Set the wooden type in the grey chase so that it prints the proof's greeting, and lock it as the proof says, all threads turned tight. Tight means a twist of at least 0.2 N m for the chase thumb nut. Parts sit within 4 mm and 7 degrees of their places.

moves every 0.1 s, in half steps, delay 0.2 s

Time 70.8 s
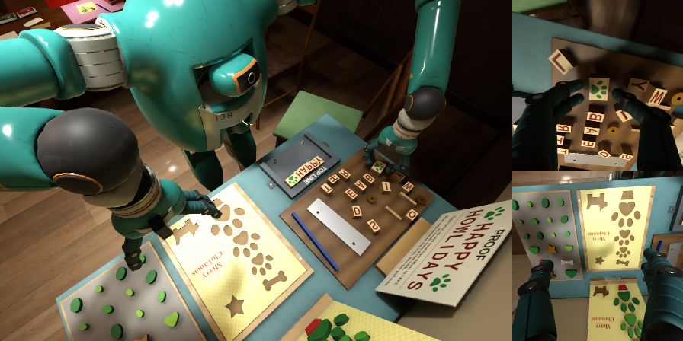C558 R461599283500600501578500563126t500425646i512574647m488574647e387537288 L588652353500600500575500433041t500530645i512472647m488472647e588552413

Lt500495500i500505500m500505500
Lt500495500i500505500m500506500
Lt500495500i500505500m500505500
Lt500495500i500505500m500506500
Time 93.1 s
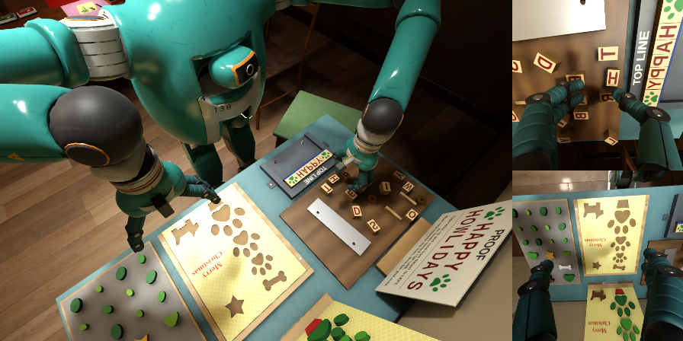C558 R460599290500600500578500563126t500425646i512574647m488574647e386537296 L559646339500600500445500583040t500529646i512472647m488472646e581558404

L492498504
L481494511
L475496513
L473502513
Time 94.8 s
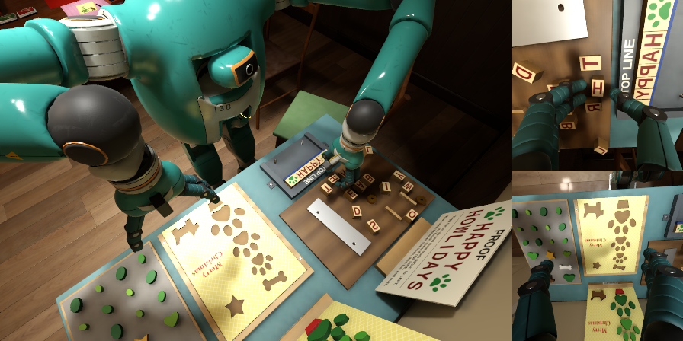C558 R460599290500600501578500563126t500425646i512574647m488574647e386537296 L552652343500600500445500583033t500526645i512476647m488475646e581561403

L500506500t500498500i500502500m500502500
Lt500496500i500504500m500504500
Lm500503501
Lt500496501i500504501m500503501
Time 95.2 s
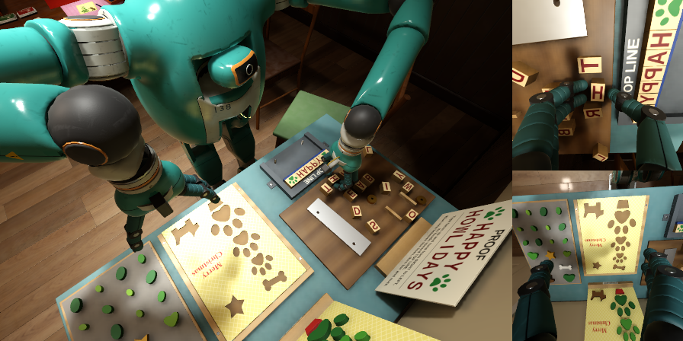C558 R460599290500600501578500563126t500425646i512574647m488574647e386537296 L553654343500600500444500583028t500523645i512478646m488477646e581562403

Lt500496500i500504500m500504500
Lt500496500i500505500m500505500
Lt500495500i500505500m500505500
Lt500499500i500501500m500501500
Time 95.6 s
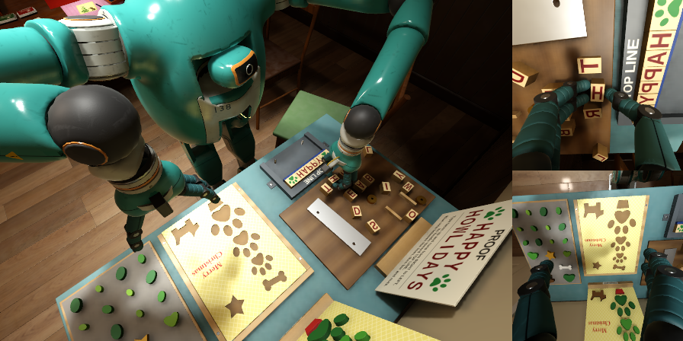C558 R460599290500600501578500563126t500425646i512574647m488574647e386537296 L552654343500600500444500583019t500518645i512483647m488481647e581562403

L500498500t500497499i500502499m500502499
L500490500t500494497i500504498m500504498
L500478500
L502466500t500494498i500505499m500505499
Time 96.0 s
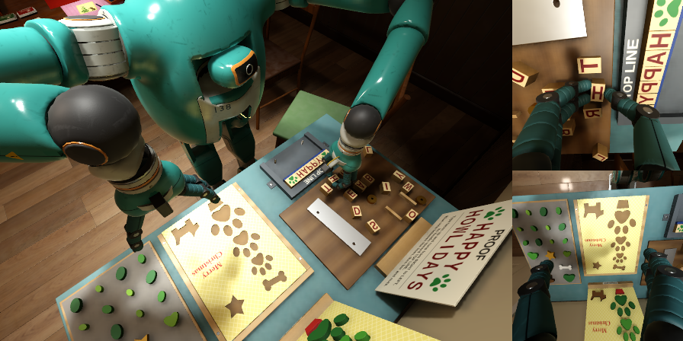C558 R460599290500600501578500563126t500425646i512574647m488574647e386537296 L552653343500600500444500583017t500517646i512484647m488483647e581562403

L502460500
L502468502500490500500
L506480506502478500500i500505498
L517490513502456500500e505484514
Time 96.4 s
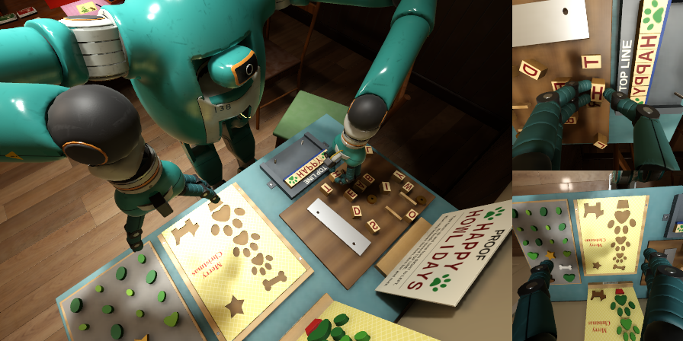C558 R460599290500600500578500563126t500425646i512574647m488574647e386537296 L553645343500600500442500581016t500517645i512484647m488483647e582558405

L523494519500436500500
L525500525500420500500
L530502528500408500500
L532506530500404500500
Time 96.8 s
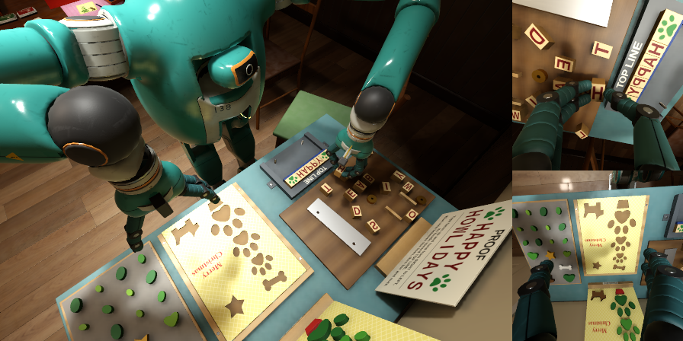C558 R460599290500600501578500563126t500425646i512574647m488574647e386537296 L556644346500600500416500555016t500517645i512484647m488483647e583555407

L532508530500404500500e510492532
L530510530500406500500e507492528
L527508527500412500500e507496528
L521510521502432500500
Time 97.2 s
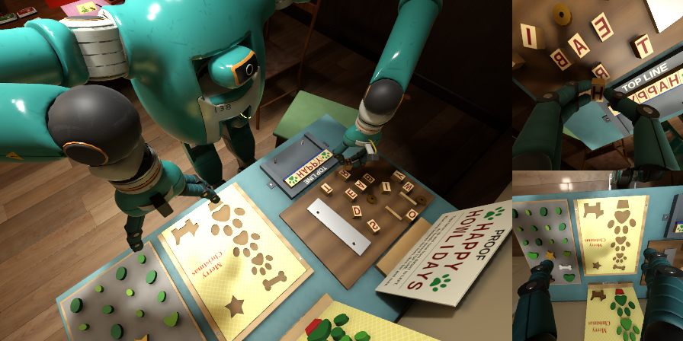C558 R460599290500600501578500563126t500425646i512574647m488574647e386537296 L563645353500600500401500487016t500517645i512484647m488483647e585554415

L515512513502456500500
L508516506500478500500
L502518500
L500522500
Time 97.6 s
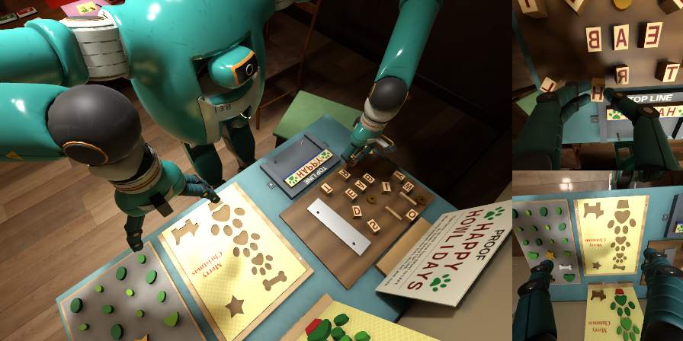C558 R460599290500600501578500563126t500425646i512574647m488574647e386537296 L567648357500600500417500444016t500517645i512484647m488483647e587555419

L500522500
L500518500
L498512500
L498508500
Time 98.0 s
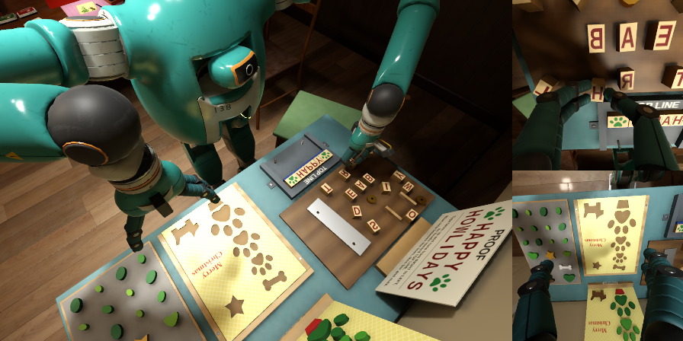C558 R460599290500600501578500563126t500425646i512574647m488574647e386537296 L567653357500600500417500444016t500517645i512484647m488483647e587558418

hold
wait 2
Lt500497499i500502499m500502499
Lt500501500i500501500m500501500
Lt500502500i500499500m500498500
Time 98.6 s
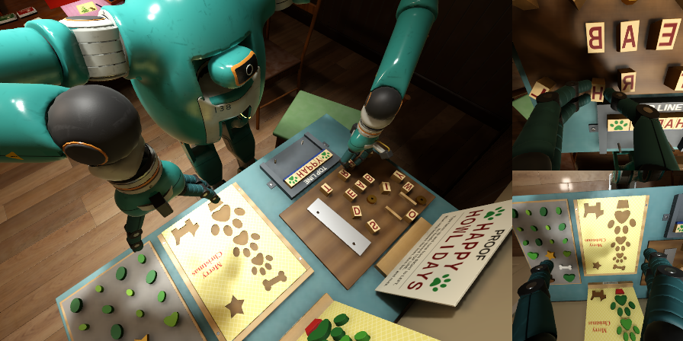C558 R460599290500600501578500563126t500425646i512574647m488574647e386537296 L567654357500600500417500444016t500517646i512484647m488483647e587558418

Lt500503500i500497500m500497500
Lt500503500i500496500m500496500
L500496500
L500480500
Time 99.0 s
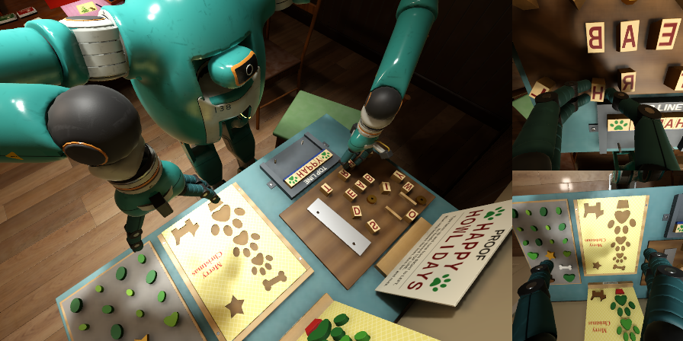C558 R460599290500600501578500563126t500425646i512574647m488574647e386537296 L567654357500600500417500444022t500520646i512481647m488480647e587558418

L500468500t500503500i500496500m500497500
L502476498500492500500t500508500i500492500m500493500
L502490500500478500500
L500498500500456500500
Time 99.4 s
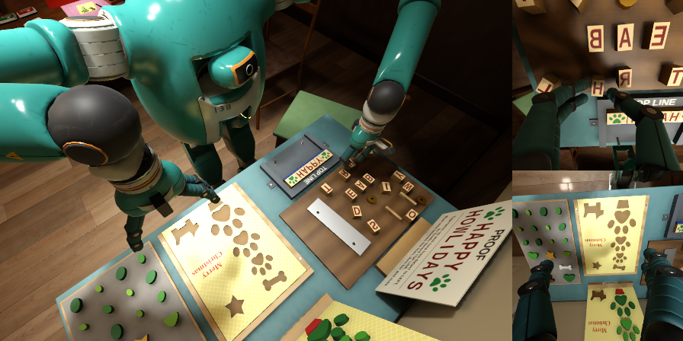C558 R460599290500600500578500563126t500425646i512574647m488574647e386537296 L567649357500600500418500443031t500524646i512477647m488476647e587556419

L500496500500434500500e498490498
L500494500500418500500
L500492500500408500500
R500500500 L500492500500402500500
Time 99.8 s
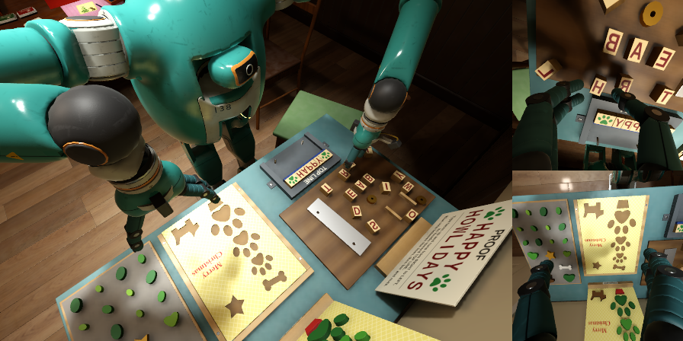C558 R460599290500600500578500563126t500425646i512574647m488574647e386537296 L567648357500600500452500412040t500529646i512472647m488472647e587554419

L502492500500402500500e498490498
L502492500500404500500e498488498
L500494500502412500500e498492498
L498496500502434500500
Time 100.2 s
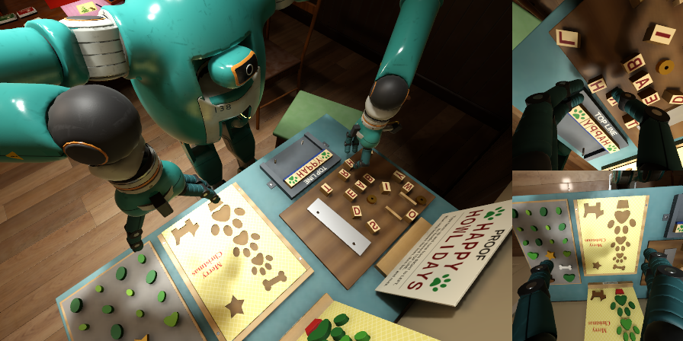C558 R460599290500600501578500563126t500425646i512574647m488574647e386537296 L568646357500600499514499401040t500529646i512472647m488472647e586553419

L500498500500456500500
L500506500500478500500
L500510500
L500508500
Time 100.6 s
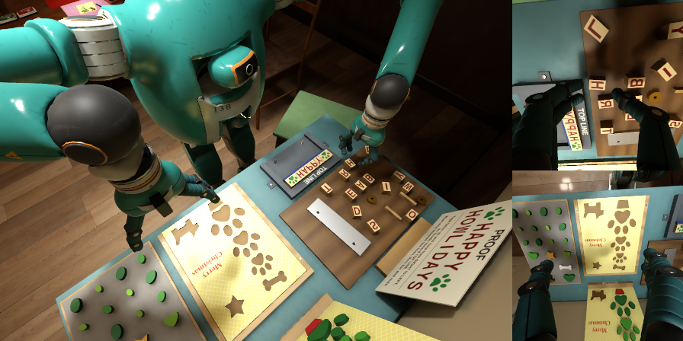C558 R460599290500600501578500563126t500425646i512574647m488574647e386537296 L567646357500600500556500417040t500529646i512472647m488472647e586553419

hold
hold
L500502500
hold
L500500500
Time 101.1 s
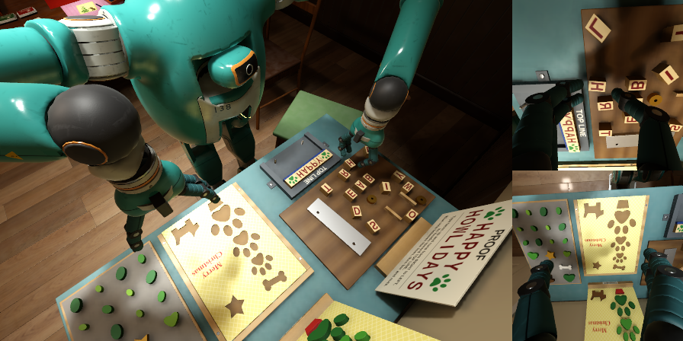C558 R460599290500600500578500563126t500425646i512574647m488574647e386537296 L567647357501600500556500417040t500529646i512472647m488472647e586553419

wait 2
L498510500500504500500
L498520500500508500500
L498524500
L500522500
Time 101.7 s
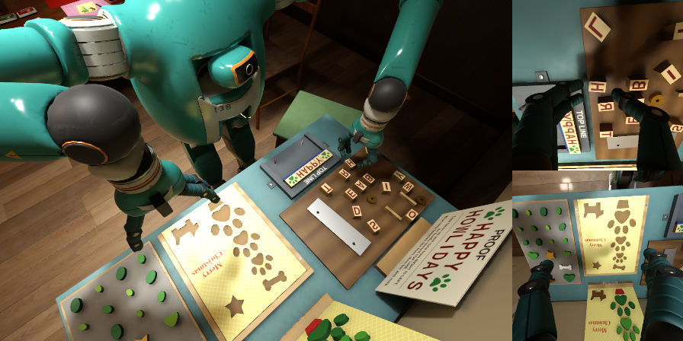C558 R460599290500600500578500563126t500425646i512574647m488574647e386537296 L567649357500600500554500416040t500529646i512472647m488472647e586554418

L500518500
L500512500t500495500i500505500m500505500
L500508500t500494500m500506500
Lt500494500i500506500m500506500
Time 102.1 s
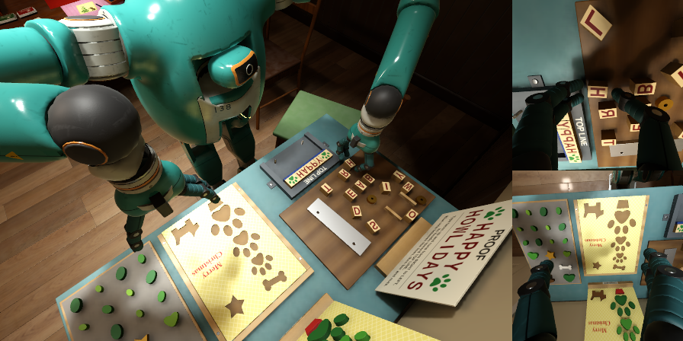C558 R460599290500600501578500563126t500425646i512574647m488574647e386537296 L567653357501600500553500415038t500528646i512473647m488473647e586557417

Lt500494500i500506500m500506500
Lt500494500i500506500m500506500
Lt500498499i500501499m500502499
Lt500496498i500503499m500504498
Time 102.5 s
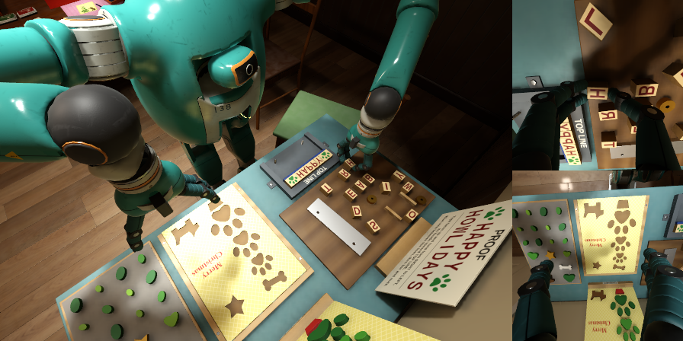C558 R460599290500600500578500563126t500425646i512574647m488574647e386537296 L567654357501600500553500415027t500522646i512479647m488479648e586557417

Lt500493497i500505498m500505498
hold
L500498500
L500488500
L500476500
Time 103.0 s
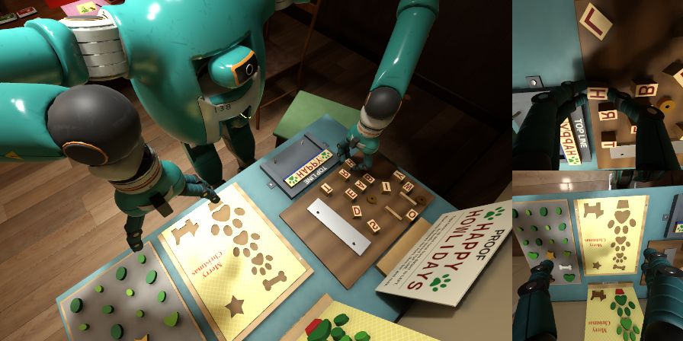C558 R460599290500600501578500563126t500425646i512574647m488574647e386537296 L567654357501600500553500415026t500522645i512479647m488479647e586557417

L500466500
L498460500
L488462499498500500500
L474472497498498498500e496476498
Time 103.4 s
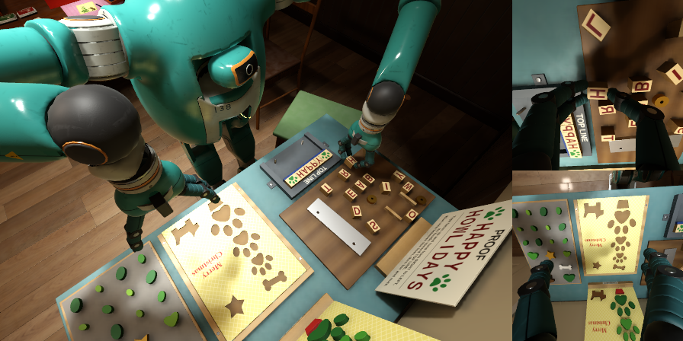C558 R460599290500600501578500563126t500425646i512574647m488574647e386537296 L567649357501600500553500415026t500522645i512479647m488479647e586555418

L448480493494496496500e491478484
L421486490492494494500
L399490489490492495500
L389498490488492493500
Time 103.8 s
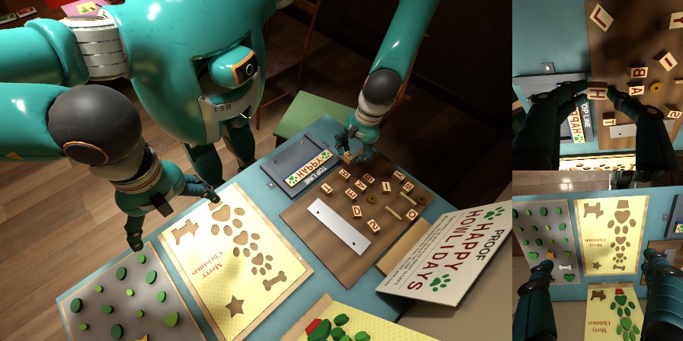C558 R460599290500600501578500563126t500425646i512574647m488574647e386537296 L561643356502600497554497416026t500522645i512479647m488479647e585550418

L385500488488492493500
L383502488488492493500e457504410
L383506488488492493500e447508401
L395510489490492493500e441518405
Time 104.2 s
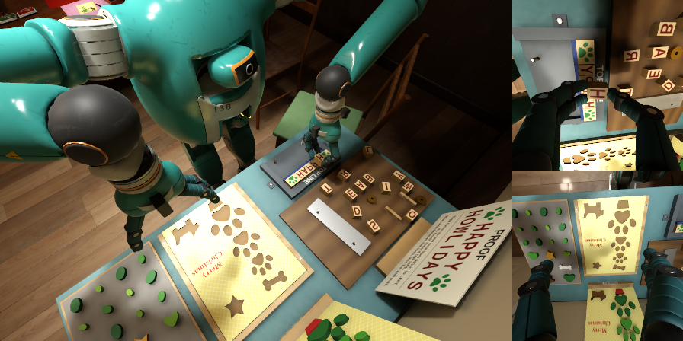C558 R460599290500600501578500563126t500425646i512574647m488574647e386536296 L535642353509599488558485420026t500522645i512479647m488479647e578549400

L419512492492494494500e448522427
L450512493494496496500
L476514497
L492514500
